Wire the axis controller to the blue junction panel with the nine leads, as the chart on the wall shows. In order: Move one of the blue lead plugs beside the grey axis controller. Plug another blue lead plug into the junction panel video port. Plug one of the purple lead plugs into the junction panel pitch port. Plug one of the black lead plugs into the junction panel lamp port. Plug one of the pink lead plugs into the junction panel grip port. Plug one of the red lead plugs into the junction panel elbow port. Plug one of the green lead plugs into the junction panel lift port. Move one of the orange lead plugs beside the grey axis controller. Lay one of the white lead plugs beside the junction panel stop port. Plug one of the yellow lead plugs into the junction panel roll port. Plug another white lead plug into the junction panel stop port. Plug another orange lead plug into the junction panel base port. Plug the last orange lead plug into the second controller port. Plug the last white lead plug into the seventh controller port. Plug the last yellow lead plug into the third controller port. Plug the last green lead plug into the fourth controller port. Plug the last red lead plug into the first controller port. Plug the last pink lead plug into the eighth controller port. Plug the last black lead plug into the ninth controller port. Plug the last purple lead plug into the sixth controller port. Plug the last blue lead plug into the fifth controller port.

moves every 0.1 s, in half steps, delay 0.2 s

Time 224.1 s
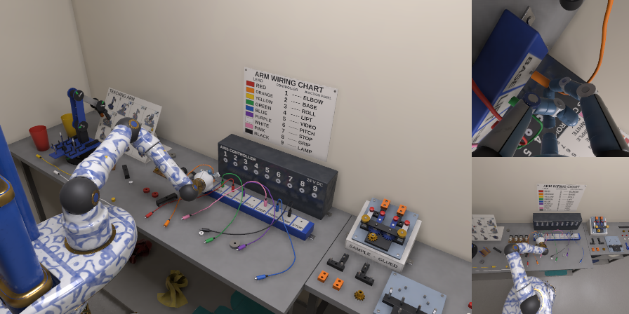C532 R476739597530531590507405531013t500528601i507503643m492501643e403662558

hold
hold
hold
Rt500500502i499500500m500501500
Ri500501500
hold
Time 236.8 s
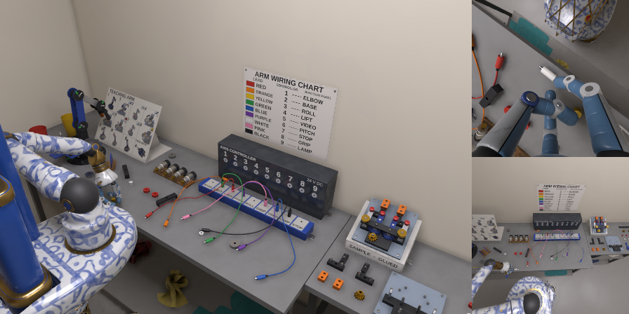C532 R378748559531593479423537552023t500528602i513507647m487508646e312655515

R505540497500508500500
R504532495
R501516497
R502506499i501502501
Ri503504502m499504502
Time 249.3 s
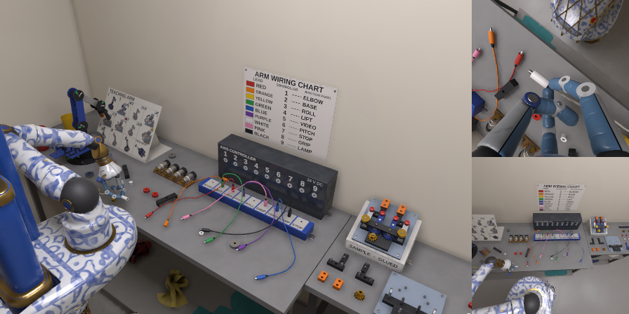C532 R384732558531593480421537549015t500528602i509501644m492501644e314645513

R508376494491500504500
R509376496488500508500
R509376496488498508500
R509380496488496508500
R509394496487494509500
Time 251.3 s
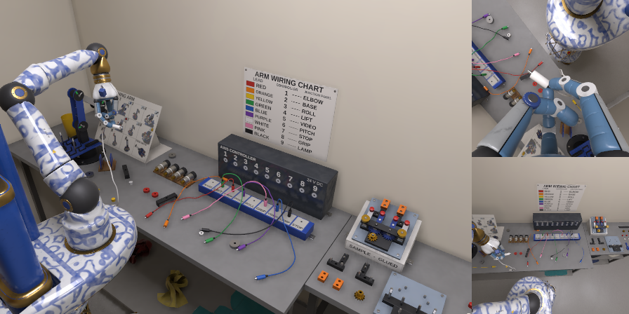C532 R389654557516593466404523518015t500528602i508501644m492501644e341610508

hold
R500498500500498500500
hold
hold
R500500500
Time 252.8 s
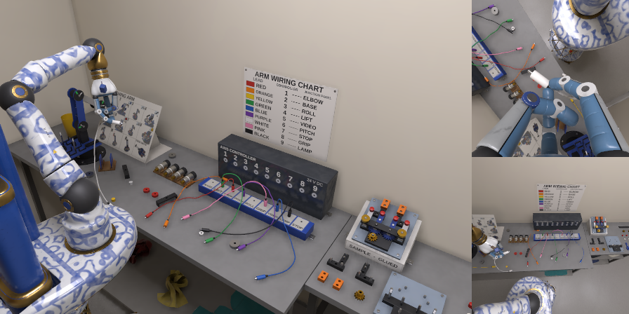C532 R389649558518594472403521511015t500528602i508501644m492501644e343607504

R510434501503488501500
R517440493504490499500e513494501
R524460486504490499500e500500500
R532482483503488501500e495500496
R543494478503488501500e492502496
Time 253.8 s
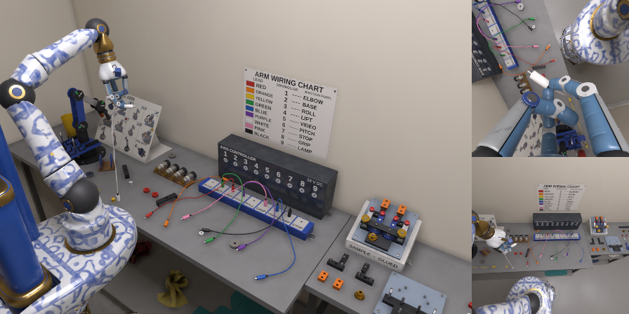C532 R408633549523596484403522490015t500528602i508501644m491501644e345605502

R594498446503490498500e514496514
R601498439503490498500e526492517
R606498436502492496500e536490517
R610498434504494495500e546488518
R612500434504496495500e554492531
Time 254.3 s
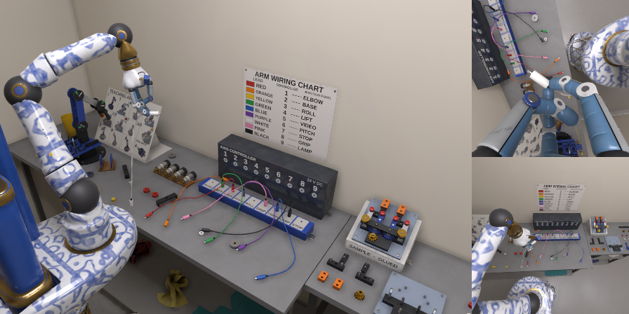C532 R434633533525596490404523482015t500528602i508501644m491501644e352603505

R613498431504496495500e563496544
R613498431504496495500e576498545
R613498431504496495500e587500540
R610498434504496495500e596502535
R605500437504496495500e601506528
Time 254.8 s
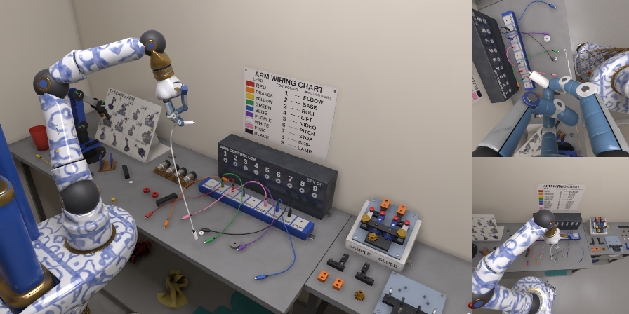C532 R462633517527596495406525479015t500528602i508501644m491501644e367601513

R595500444504496495500e598512521
R585498450504498495500e588508506
R574498455504498495500e572500485
R567500460504496495500
R562500463504496495500
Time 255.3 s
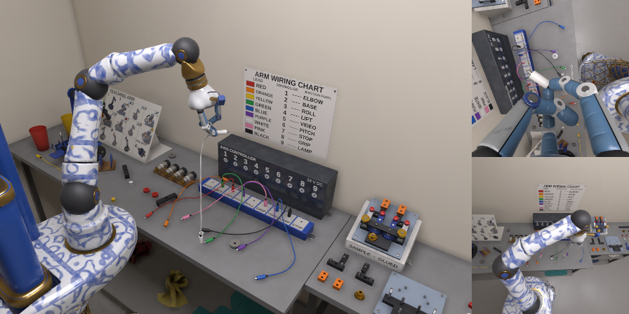C532 R490632500529596499407529477015t500528602i508501644m491501644e398602517

R560498464507496496500
R554498469507496496500
R547498473504496495500
R537498480504496495500
R528500484505496497500
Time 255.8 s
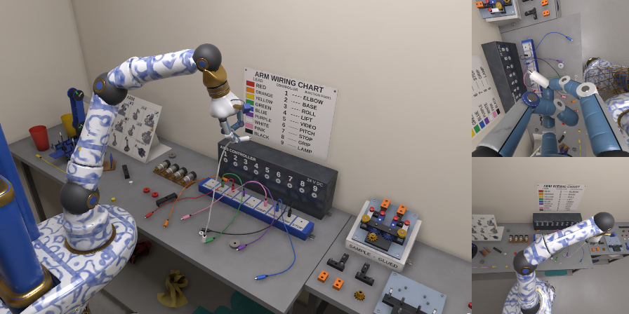C532 R506632491532595505409532475015t500528602i508501644m491501644e413603509

R518506488505496497500
R511512495504498495500
R504508499502498496500
R500502500
hold
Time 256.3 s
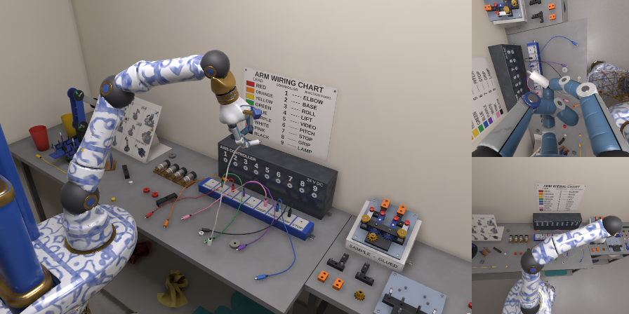C532 R510634489534593509411536473015t500528602i508501644m491501644e416603506

hold
hold
hold
hold
hold
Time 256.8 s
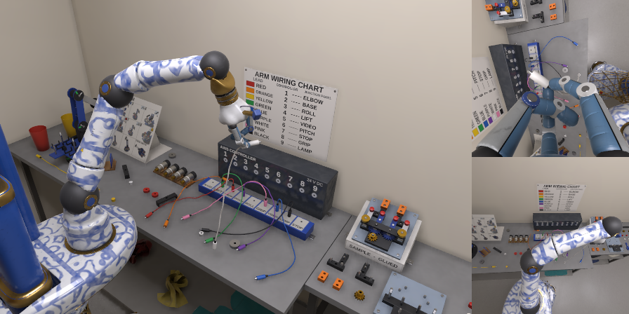C532 R510634489535593509411536473015t500528602i508501644m491501644e416603506

hold
hold
R500528500502498499500
R500558500503496498500
R498568501502494499500
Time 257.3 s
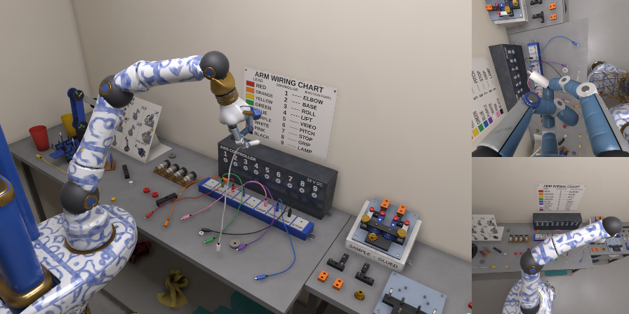C532 R511635489535593509411536473014t500528602i508501644m491501644e416603506

R498564501500494500500
R499546503500496500500
R498524501499496498500
R498510501
R500502500500500500500
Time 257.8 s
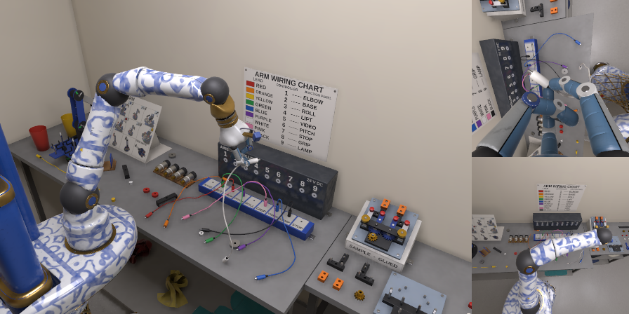C532 R510651489535593513412537469015t500528602i508501644m491501644e413602509

hold
hold
hold
hold
hold
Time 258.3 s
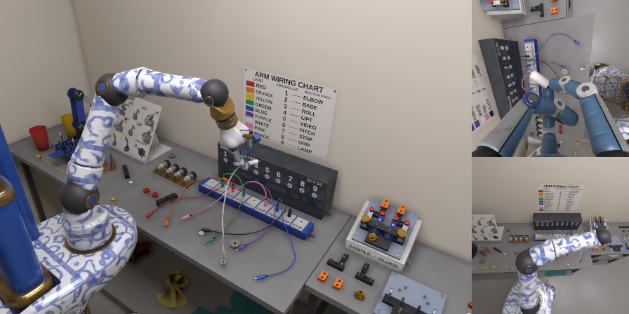C532 R510651489535593513413537469015t500528602i508501644m492501644e413602509

hold
hold
hold
hold
hold
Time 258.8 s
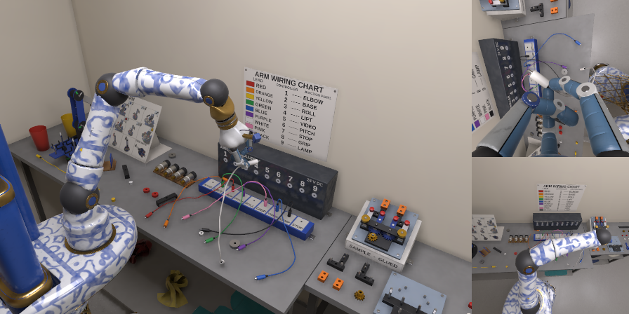C532 R510651489535593512413537469015t500528602i508501644m492501644e412602509

R523494523
R547488548504504499500
R567488564514520500500
R573492569527536501500
R572506565540548502500
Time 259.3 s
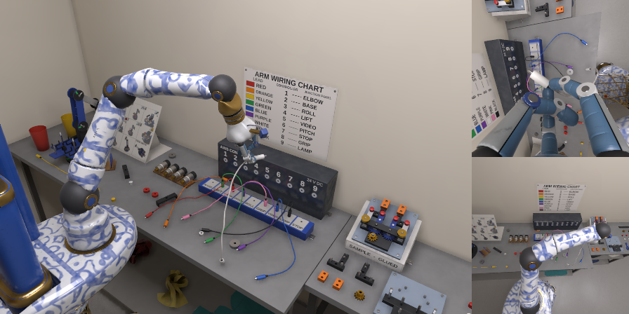C532 R519649498536592514411538476015t500528602i508501644m492501644e420607511

R565520557547554502500
R560536549551556504500
R555550542553558508500
R550564534554556512500
R543572529556554515500
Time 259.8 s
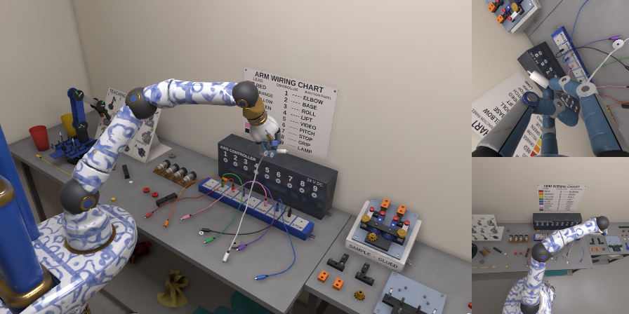C532 R536655513541586531410532531015t500528602i508501644m492501644e431615512

R541576525556554518500
R540576524555552521500
R539578522556550523500
R539578522557548524500
R540578524557544527500e540546495
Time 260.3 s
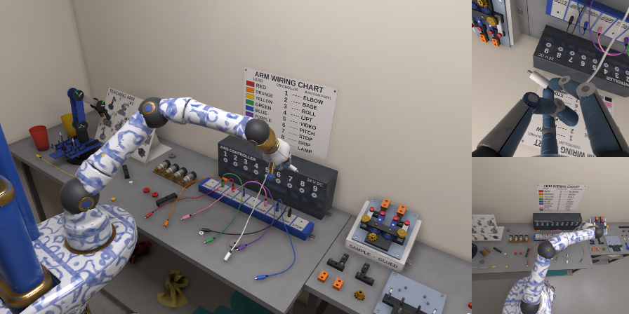C532 R548675522547573550437487577014t500528602i508501644m492501644e440623513

R540580524556542530500
R540580524558540533500
R539578522559538535500
R539580522559536535500
R538582525558532536500
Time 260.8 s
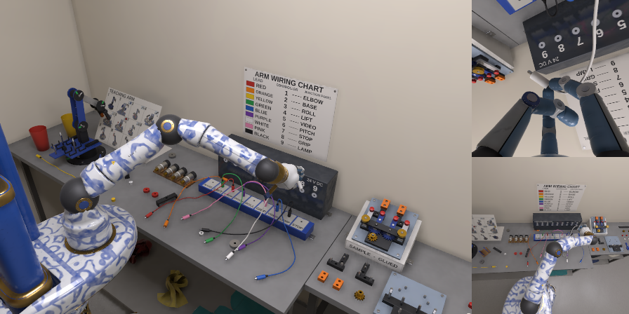C532 R560698530551554567486428568015t500528602i508501644m492501644e454639508

R538586525551526533500
R537590523542520527500
R526592517526512517500
R513588508512506507500
R503576501
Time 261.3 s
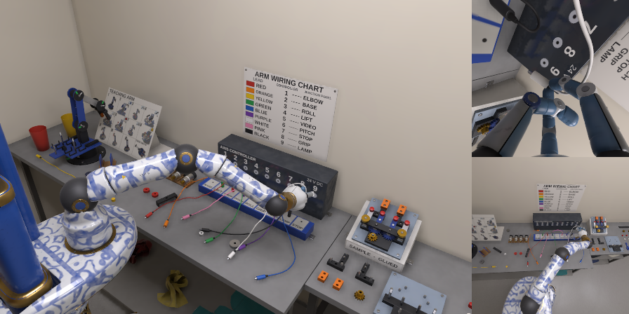C532 R570719536553539575520408534015t500528602i508501644m492501644e463657501

R497562492
R487536480
R479514473
R484504480
hold
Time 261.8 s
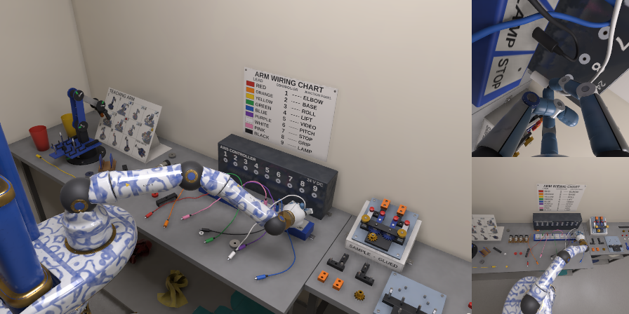C532 R568735533554537575522407530015t500528602i508501644m492501644e466669497

hold
hold
hold
R500508500505500497500
R499516498511500495500
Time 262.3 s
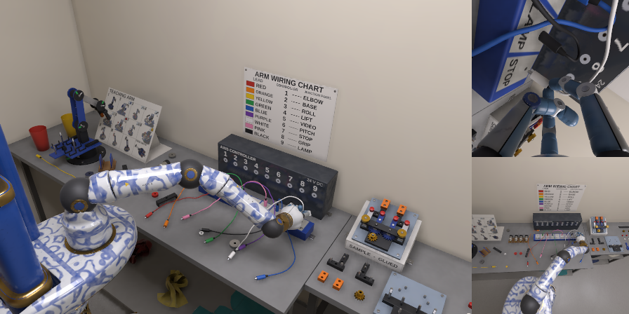C532 R568735532554537575522407530015t500528602i508501644m492501644e466669497

R499516496
R498514497
R497512499
R500508500500500500500
hold
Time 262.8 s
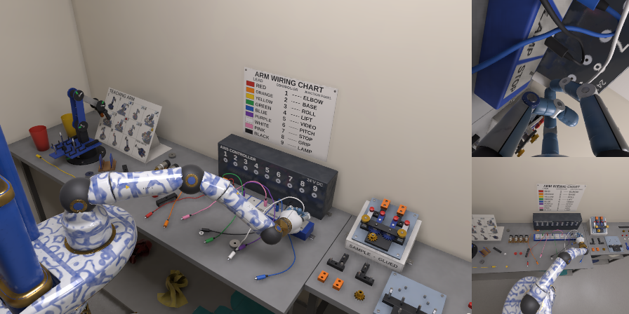C532 R567738532555532577519405526014t500528602i507504644m493504644e467673495

hold
R499500498
R498496497
hold
hold
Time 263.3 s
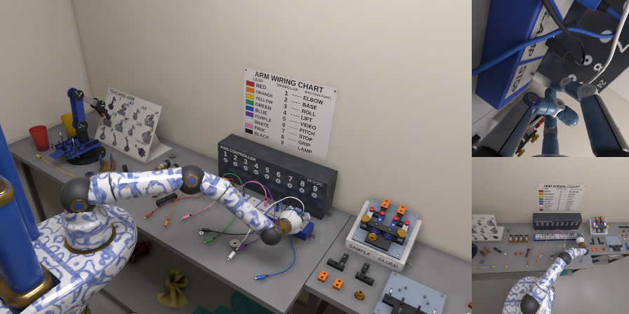C532 R567738531555532577519405525014t500528602i507504644m493504644e467673495

hold
Ri509505499m491505499
hold
Ri509505499m491505499
Rt500500501i505503502m495503502
Ri500501503m500501503
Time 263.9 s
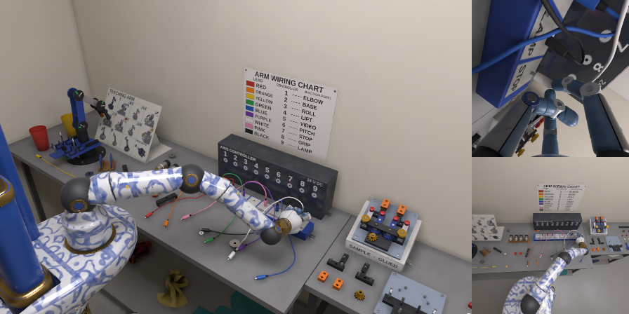C532 R567738531555532577519405526023t500528602i513507643m487507643e467672495

Rt500500499i498500503m502499503
Ri497499502m503499502
hold
hold
hold
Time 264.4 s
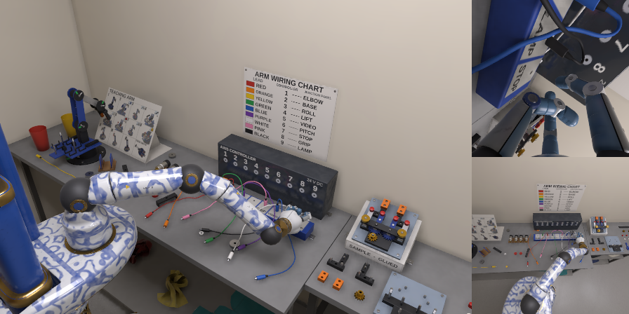C532 R567738531555532577519405526025t500528601i515508646m485508646e467672495

Rt500500501
hold
hold
R484482480e497474507
R467466462e492446510
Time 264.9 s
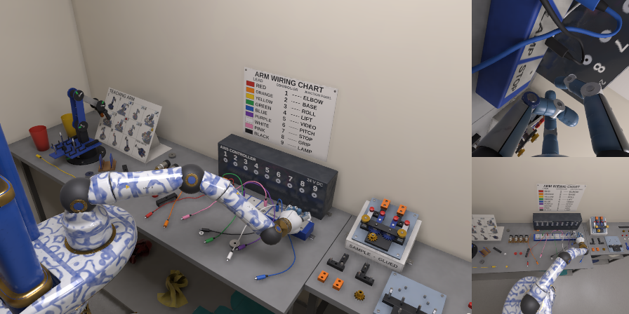C532 R567738531555532577519405526024t500528602i514508646m486508646e467672495

R448460470499500498500e488432518
R432462488496498498500
R411464514492498498500
R394466533486496497500
R384464542478494493500
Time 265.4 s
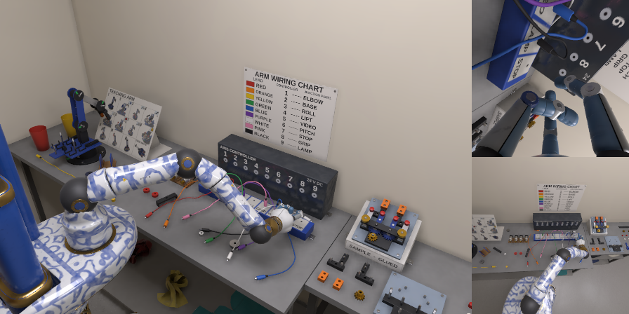C532 R554730526556533576518406528024t500528602i513508646m487508646e462652503

R379464545473492492500e421406565
R377464547470490491500e409410561
R379464545467490491500e396410550
R378464544464488490500e386412538
R376464545463488491500e376414523
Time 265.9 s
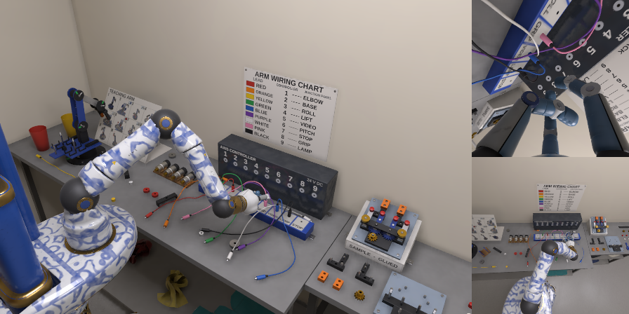C532 R521720537555546570509414550024t500528602i513508646m487508646e439626519

R379464545463488491500e370416503
R379462545464486493500e368420480
R379464545464486493500
R380466544465486495500
R390472540468486495500
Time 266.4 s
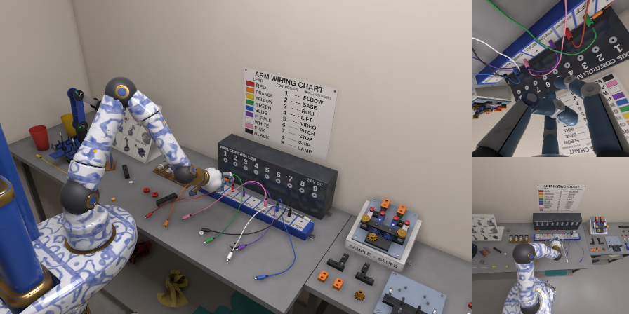C532 R488711549553563557495435576024t500528602i513508646m487508646e403604518

R401478535471488496500
R411484533474490498500
R417488531477490498500
R417492531477488498500
R413496532477488498500
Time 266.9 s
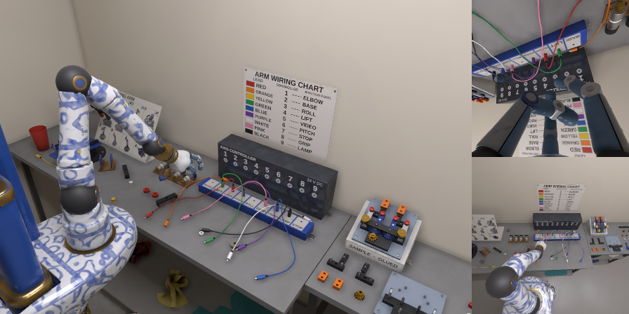C532 R460705558550574544483458589024t500528602i513508646m487508646e382595504

R400500538473486499500
R385504544467484498500
R379512545467482498500
R377518547467480501500
R377522547468480502500
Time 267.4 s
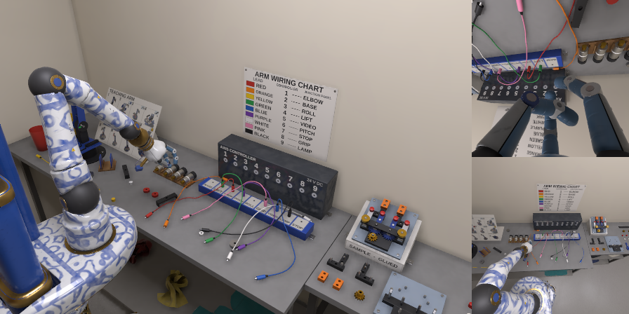C532 R431705568547583530470483594024t500528602i513508646m487508646e364598503

R377524547468480502500
R377524547466480503500
R380526547467480505500
R380526547468480507500
R377526547468478510500
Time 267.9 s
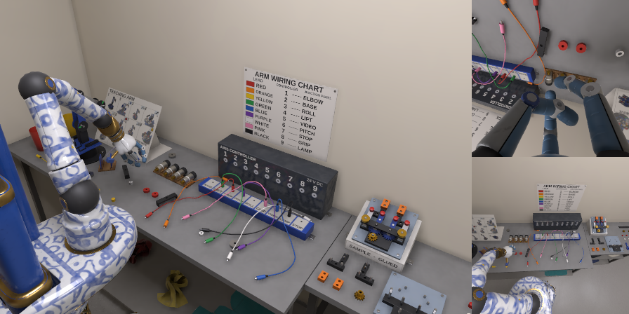C532 R400711579543589513455509589024t500528602i513508646m487508646e357603510

R377528547469478511500
R378528548469480511500
R378528548471480510500e469574564
R381528546473480511500e469582562
R397534540478484510500
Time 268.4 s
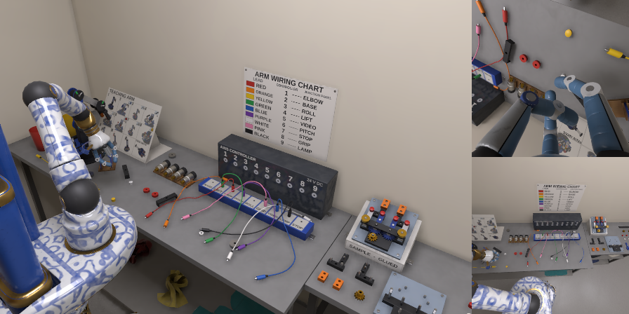C532 R362719592536593491436531570024t500528602i513508646m487508646e346621530

R419542533484488508500
R447558521490492507500
R475570512494494506500
R493574507496496505500
R499572503
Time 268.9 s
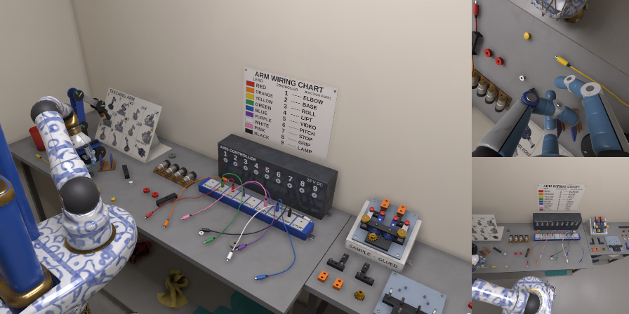C532 R340731600532592480426538555024t500528602i513508646m487508646e342642542

R501566502499500503500
R501556502
R502534499
hold
hold
